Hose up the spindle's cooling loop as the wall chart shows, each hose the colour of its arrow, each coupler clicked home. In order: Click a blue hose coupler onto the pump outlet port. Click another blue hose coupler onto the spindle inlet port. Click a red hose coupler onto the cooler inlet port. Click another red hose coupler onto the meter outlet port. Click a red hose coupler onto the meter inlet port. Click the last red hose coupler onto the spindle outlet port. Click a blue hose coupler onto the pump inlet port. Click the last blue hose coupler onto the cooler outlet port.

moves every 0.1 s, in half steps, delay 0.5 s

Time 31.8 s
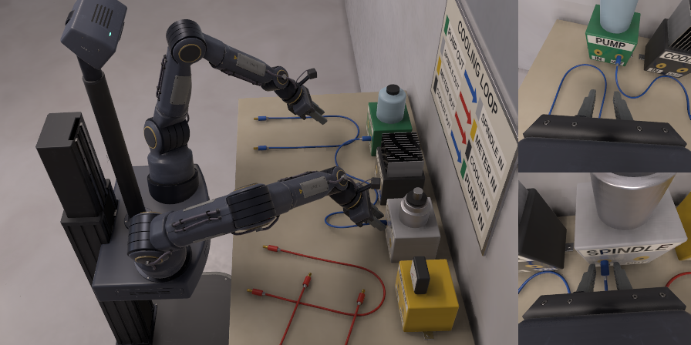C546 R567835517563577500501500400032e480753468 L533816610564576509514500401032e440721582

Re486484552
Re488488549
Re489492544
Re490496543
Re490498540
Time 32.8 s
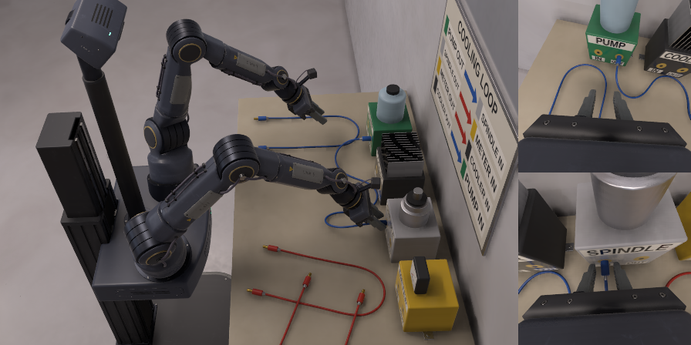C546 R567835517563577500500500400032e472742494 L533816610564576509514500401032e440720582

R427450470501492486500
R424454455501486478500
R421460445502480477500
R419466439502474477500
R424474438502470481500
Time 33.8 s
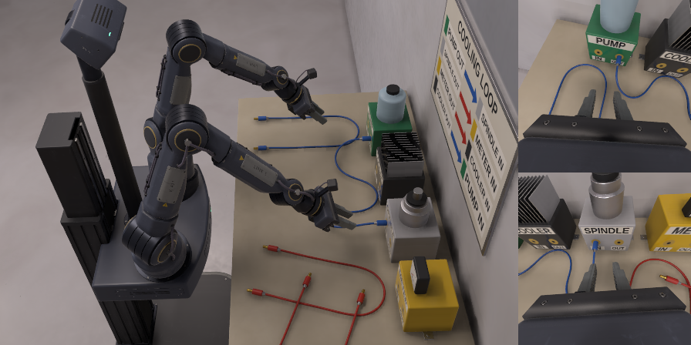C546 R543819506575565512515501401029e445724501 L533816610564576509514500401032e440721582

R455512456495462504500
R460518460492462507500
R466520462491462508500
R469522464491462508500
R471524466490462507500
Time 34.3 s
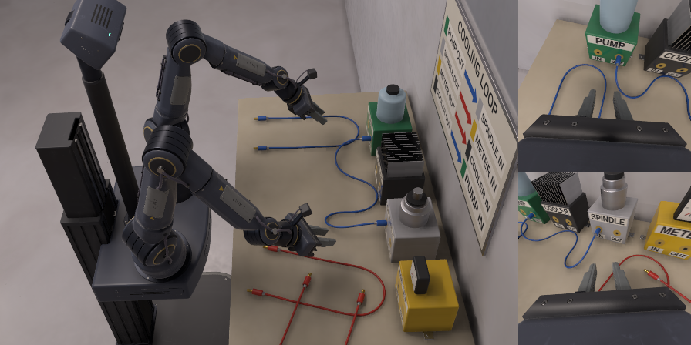C546 R527818492571559537546500411029e438720477 L533816610564576509514500401032e440721582

R471526468488464509500
R474526468487464510500
R476526469488466509500
R479524472490470507500
R483518480492476507500
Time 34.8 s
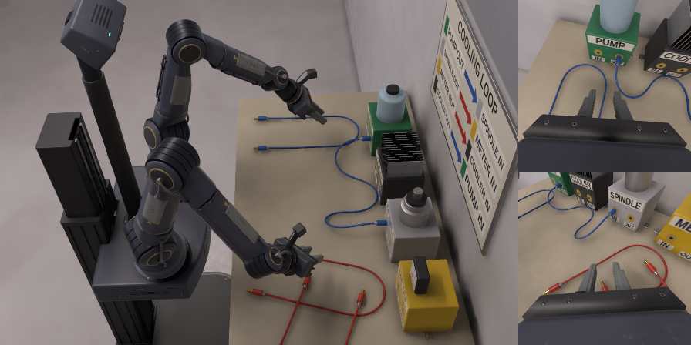C546 R517822481552566554573499432029e443723471 L533816610564576509514500401032e440721582

R488510486494484505500
R492504494496492502500
hold
R499498502
hold
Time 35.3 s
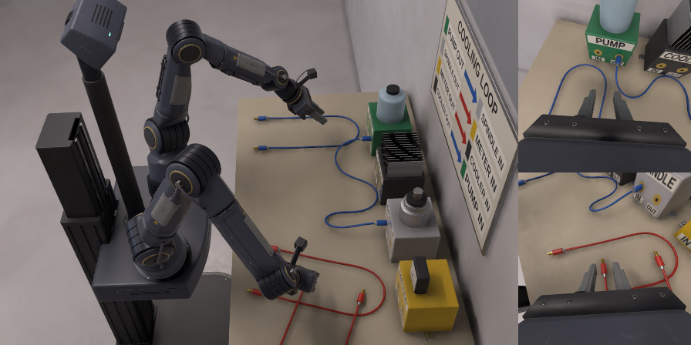C546 R511829473529574560590499457029e453728471 L533816610564576509514500401032e440721582

R501508506
R505530516500502500500
R506548525500504500500
R508552523500506500500
R507546520
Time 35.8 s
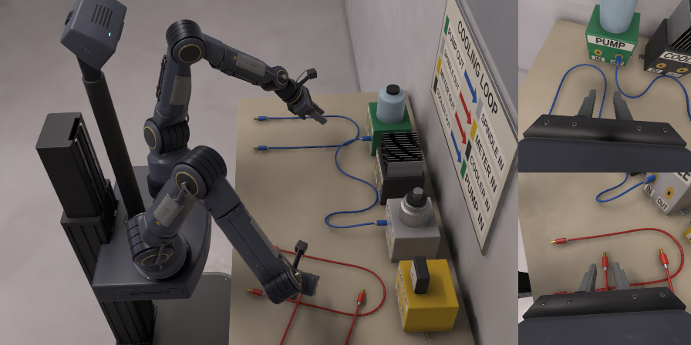C546 R510831471523577560593500464029e455729471 L533816610564576509514500401032e440721582

R505540516
R503532512
R500516507
hold
hold
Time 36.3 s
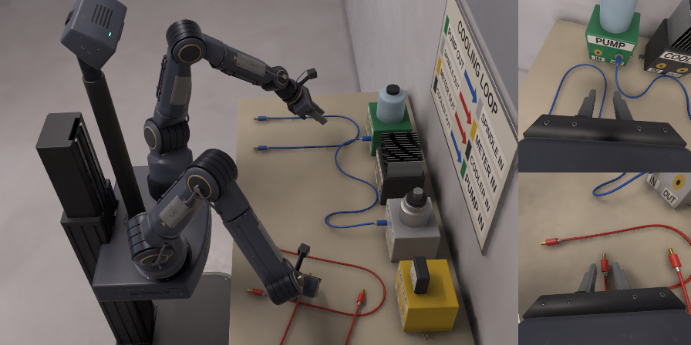C546 R512840476524577559592500462029e461732472 L533816610564576509514500401032e440721582

R500498500501500498471
R500498500
hold
hold
hold
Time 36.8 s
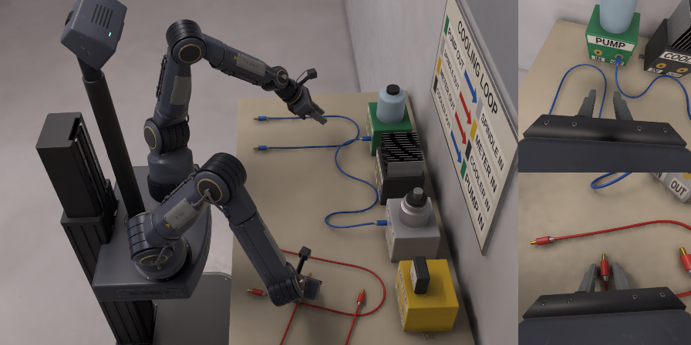C546 R512846478525577559592500461029e465736472 L533816610564576509514500401032e440721582

hold
hold
hold
R497468498
R496440499500504500500
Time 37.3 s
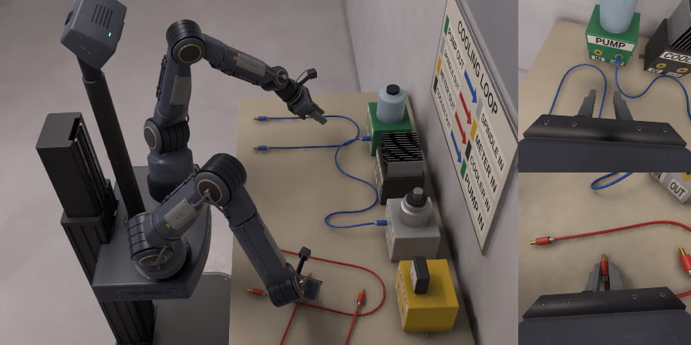C546 R513846478525576560592500461014e465736472 L533816610564576509514500401032e440721582

R500432520502518501500
R507448548504530505500
R512460564505536506500
R514468568506538505500
R514470571506540502500
R517472573506540502500
R519476577506538505500e470484537
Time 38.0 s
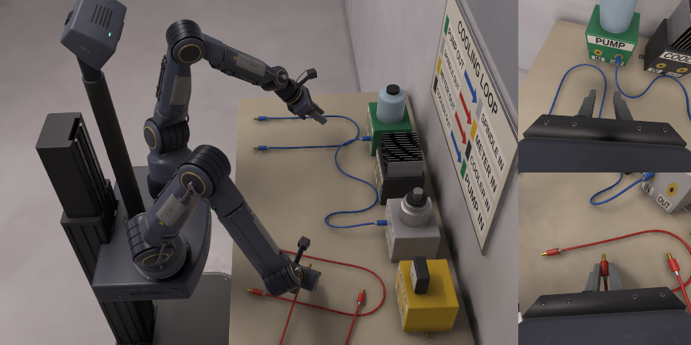C546 R513835480529576558589501454014e457730473 L533816610564576509514500401032e440721582

R524480581506538505500e479490544
R528482586506540502500e484494551
R530486590507540500500
R534488598507538500500
R540492603506538502500
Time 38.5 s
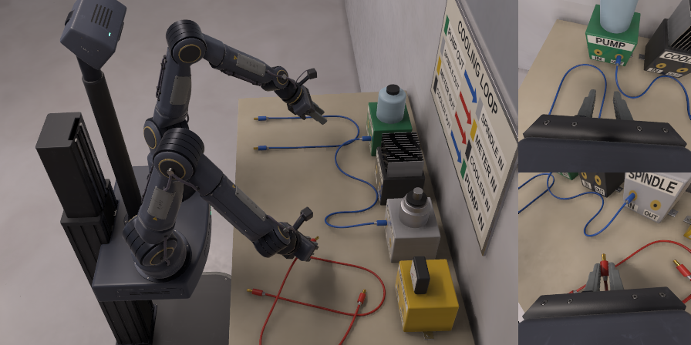C546 R517828498545575549568507427014e444722479 L533816610564576509514500401032e440721582

R543496605507536500500
R546502602507534500500
R543506590506528499500e545524524
R539506577504522498500e553526510
R541508576504518498500e550532523
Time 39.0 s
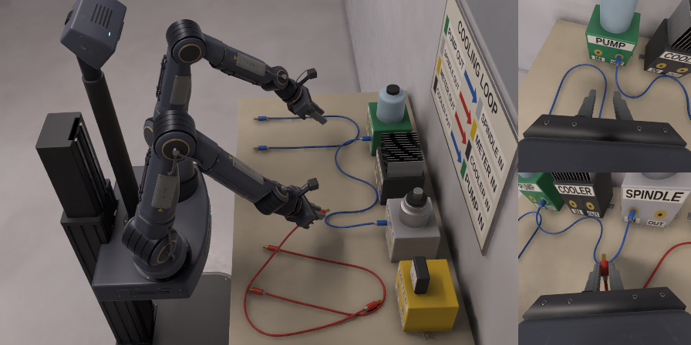C546 R525824522558574536539514409014e441721492 L533816610564576509514500401032e440721582

R546516585504516501500e551542546
R551524588504516501500e552554557
R554526588503514500500
R553524573502512497500
R557520553502508497500
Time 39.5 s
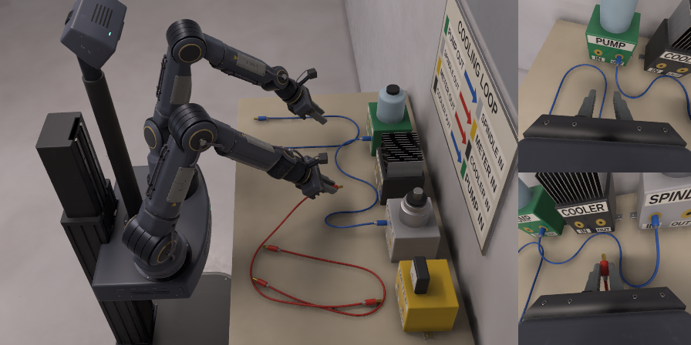C546 R536826546565572523514518403014e449727504 L533816610564576509514500401032e440721582

R557516531501504498500
R556510509
R543506500
R522502497501500498500
R507498498
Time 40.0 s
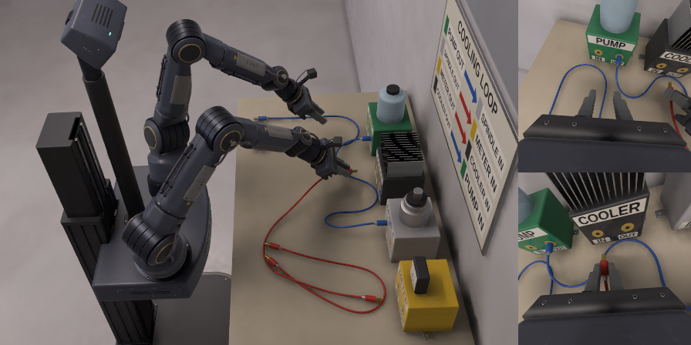C546 R550833567567572516501521402014e462740516 L533816610564576509514500401032e440721582

R498496499
hold
hold
hold
hold
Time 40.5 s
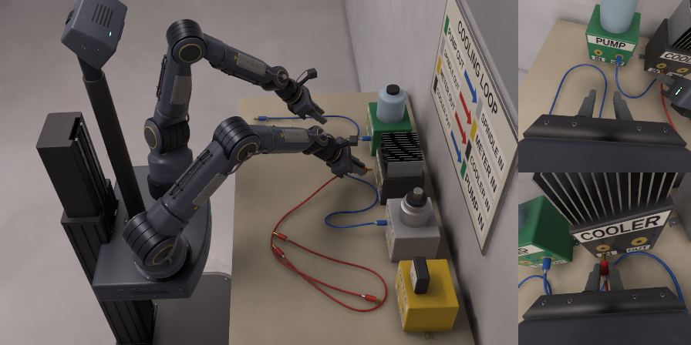C546 R560835569568572515500521402014e471749517 L533816610564576509514500401032e440721582

hold
hold
hold
R506500499503502500500
R516500499503504500500
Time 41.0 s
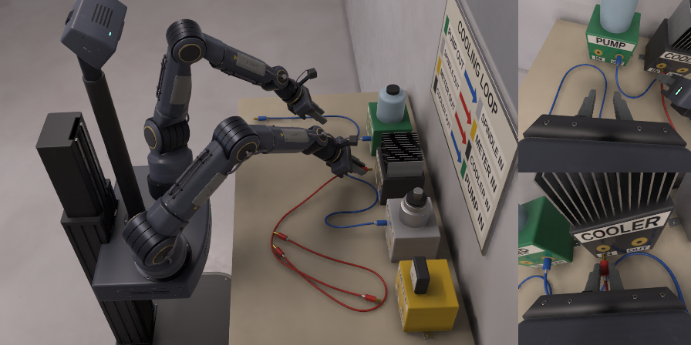C546 R560835569568572515500521402014e471749517 L533816610564576509514500401032e440721582

R518500499
R517498498501502498500
R517498498
R514498498
R517498498
R520498497
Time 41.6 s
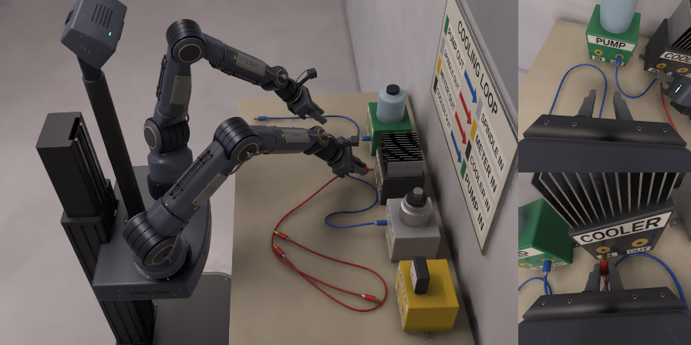C546 R562835570568572515499522402014e472751517 L533816610564576509514500401032e440721582

R517498498
R520498497
R521498498
R524498498
R520498497
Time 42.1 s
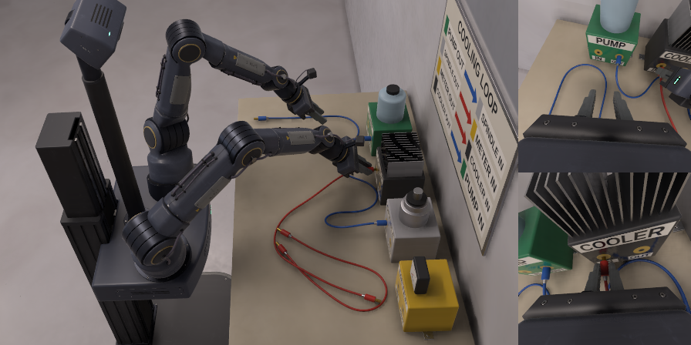C546 R566835570568571515498522403014e475753516 L533816610564576509514500401032e440721582

hold
R522498497
hold
R512498497
R504498498
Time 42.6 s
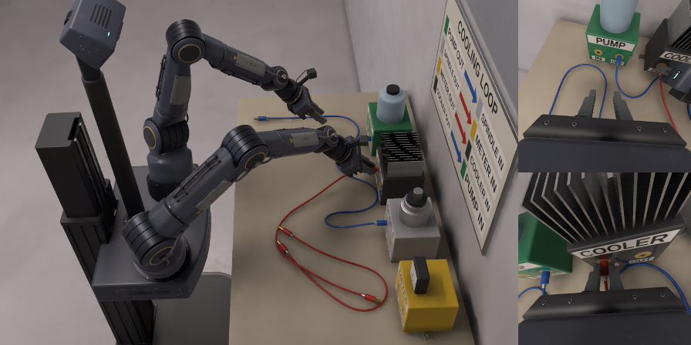C546 R568835570568572515498522402014e477755516 L533816610564576509514500401032e440721582

R500498497
R497498498
hold
hold
hold
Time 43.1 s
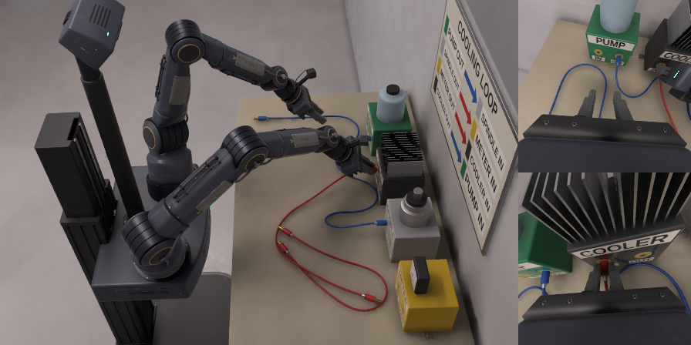C546 R568836570567572515498522402014e477755515 L533816610564576509514500401032e440721582

hold
hold
R495496496
hold
hold
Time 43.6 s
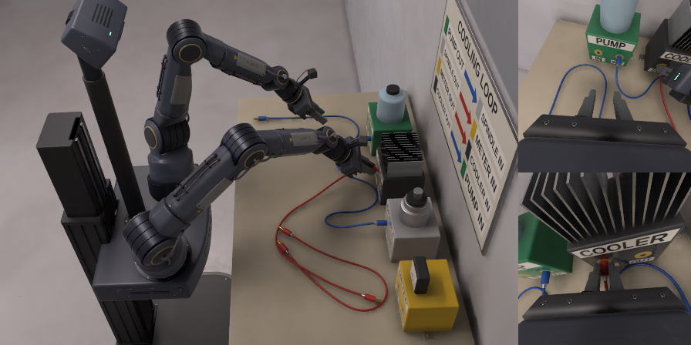C546 R568836570569571515498523403014e476754516 L533816610564576509514500401032e440721582

R497498498
hold
hold
hold
R498498499
hold
hold
hold
R497498498500500500518
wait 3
R498498499
hold
hold
R482486494
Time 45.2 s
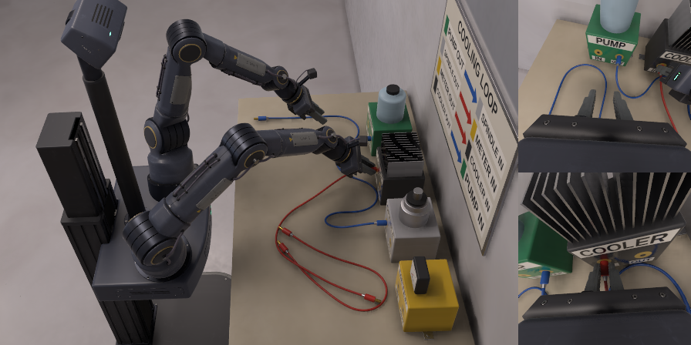C546 R568836570569571515498522403014e476754516 L533816610564576509514500401032e440721582

R457468490
R433452492
R421444495
R414440501
R410440503
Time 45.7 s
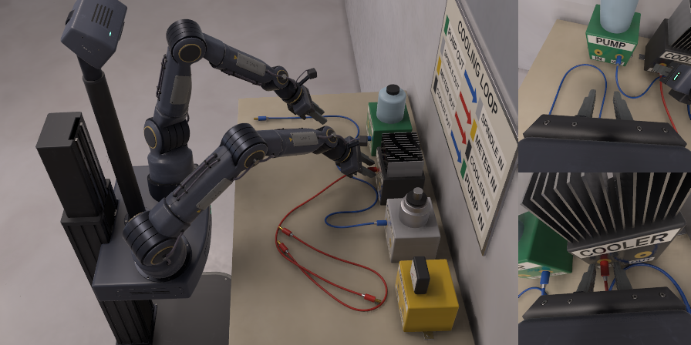C546 R568836570569571515498522403032e476754516 L533816610564576509514500401032e440721582

R419448504
R436458505
R460474503
hold
hold
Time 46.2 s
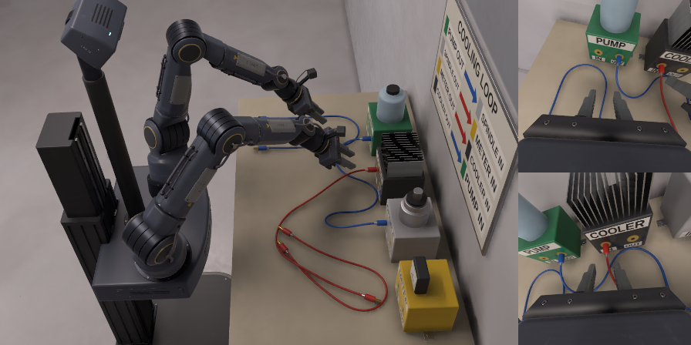C546 R550823569569571515499523403032e463740514 L533816610564576509514500401032e440721582

hold
hold
R497498498
B500499500
B500491500
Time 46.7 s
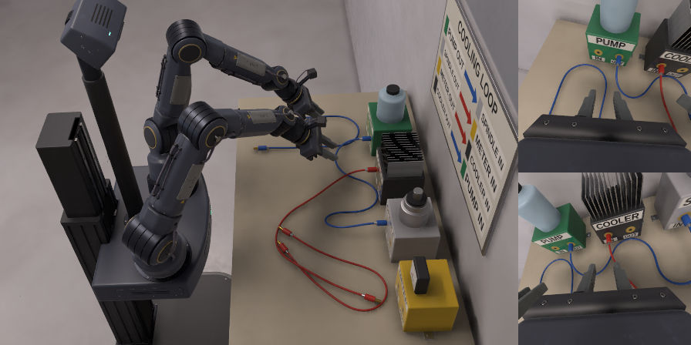C546 R539816569569571515498522403032e454732511 L533816610564576509514500401032e440721582

B501477500
B501461501
B501449501
B501441501
B502439501
B502442501
B502450501
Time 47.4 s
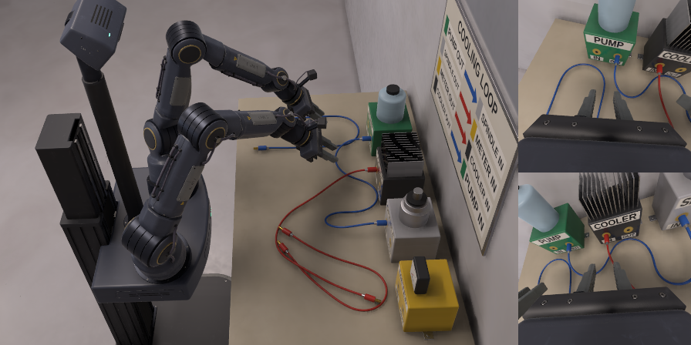C546 R539816566569571515498522402032e454732507 L533816607564576508514499401032e440721578

B501460501
B501474500
hold
hold
hold
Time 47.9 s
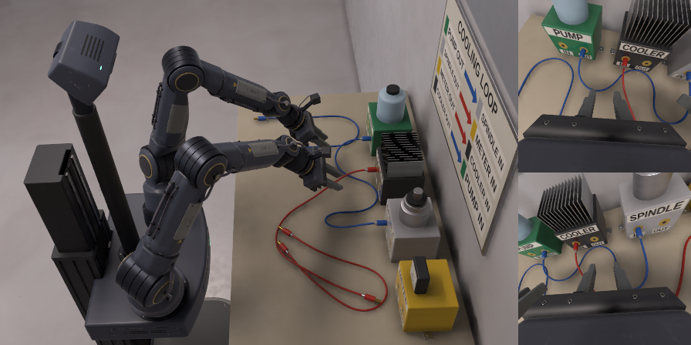C546 R539816537569571515499522403032e455732479 L534816577564576509514500401032e440721550

hold
hold
R502498464497508500497
R506498432493514502500
R510500400489522504500
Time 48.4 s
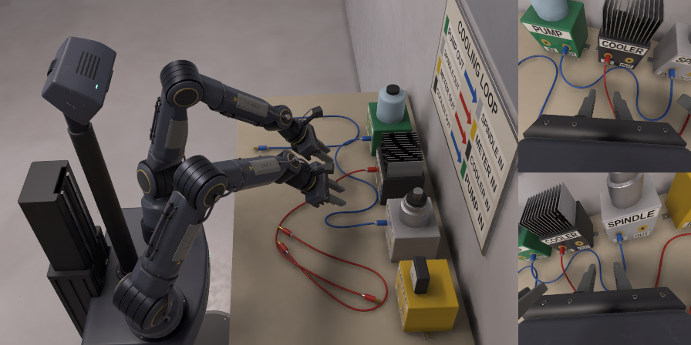C546 R540816526569571515499522403032e455732467 L534816566564576509514500401032e441721538

R513506387488526506500 L498498499
R513514380488526506500
R513522380488526506500
R511530383488526506500
R511536386490526507500
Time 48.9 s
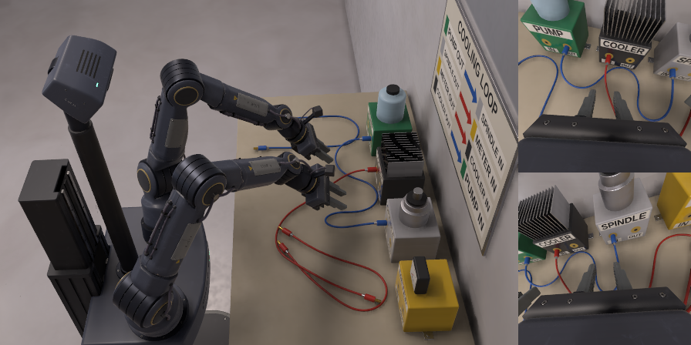C546 R540816520569572510494520402032e455731465 L534816567564576509514500401032e441721538

R509542392491526506500
R509544399491524506500
R506540419494518505500
R505528441495514504500
R501514468
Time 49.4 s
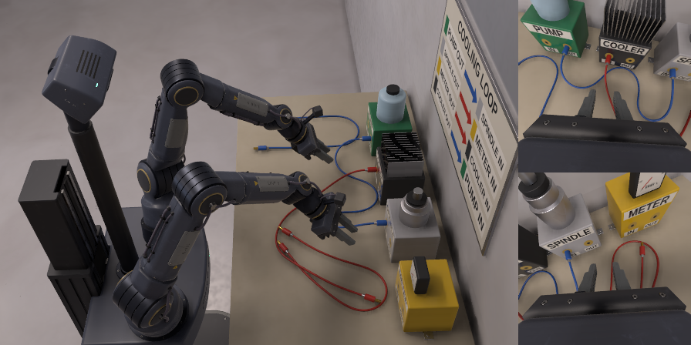C546 R544820490565575487471509405029e456730459 L534816567564576509514500401032e441721538

R498504489
hold
hold
hold
hold
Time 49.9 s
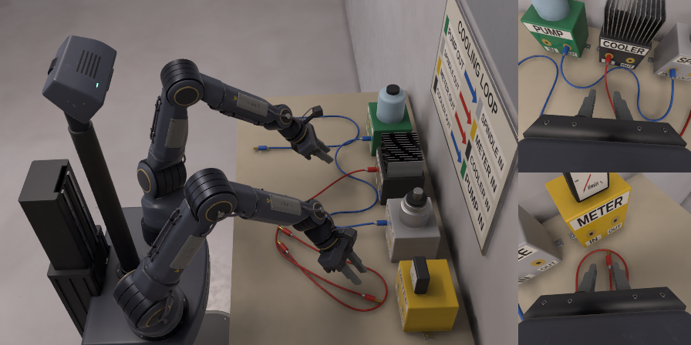C546 R547830467557577471454501411029e461733457 L534816567564576509514500401032e441721538

R499498502
hold
R499498502
hold
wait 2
R509524492499496502500
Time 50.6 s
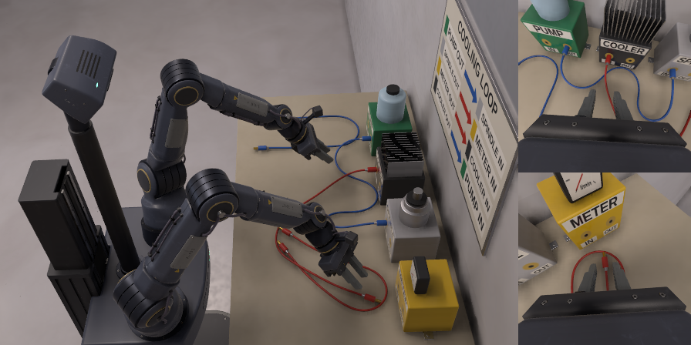C546 R547831466557577470453501412029e462733457 L534816567564576509514500401032e441721538

R518548486499494502500
R520556483500494500500
R517548488500496500500
R514540491500496500500
R513534492
R506520495
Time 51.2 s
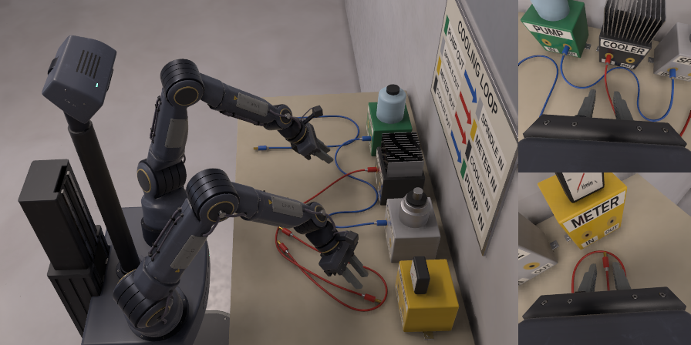C546 R548832466557577470454500411029e463734458 L534816567564576509514500401032e441721538

hold
hold
R497498498500500500471
hold
R498500499
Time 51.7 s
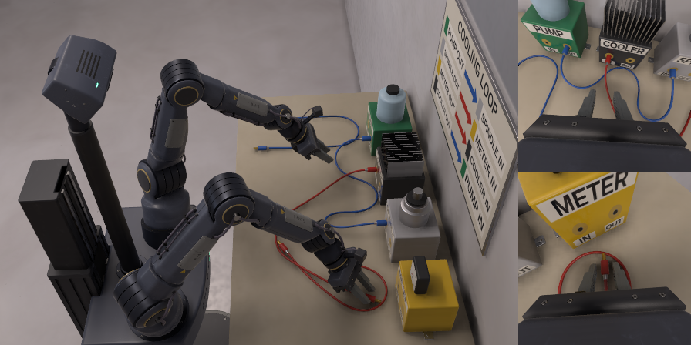C546 R553845463557577472457499410029e470741461 L534816567564576509514500401032e441721538

hold
hold
hold
hold
hold
R493468500
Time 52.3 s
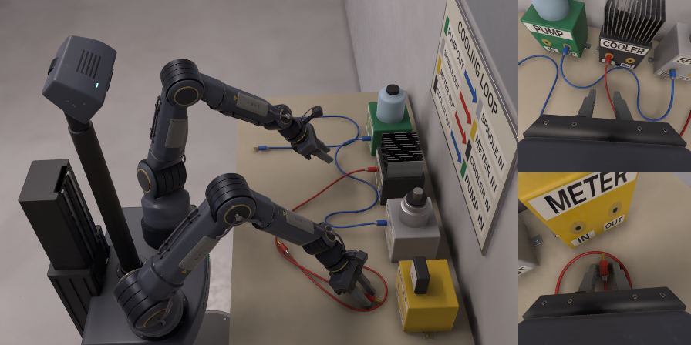C546 R553846463557577472457500410023e471741461 L534816567564576509514500401032e441721539

R490442497500496500500
R493442482501482498500
R502464461500470500500
R507480448500462500500
R508488449502460501500
R511494448502462501500
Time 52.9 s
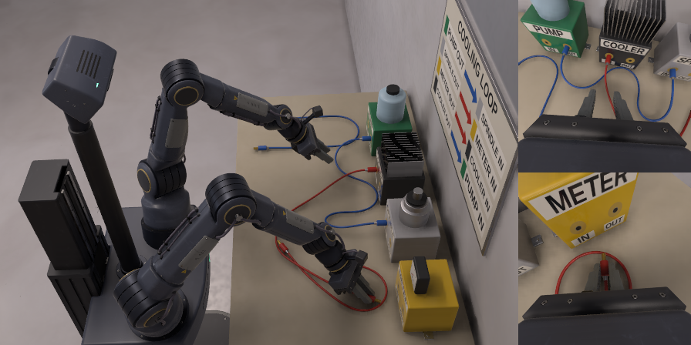C546 R553844463557577472457499410014e470740461 L534816567564576509514500401032e441721538

R515496454500466500500
R527498468501476498500
R535502484501488498500
R526502495500496500500
hold
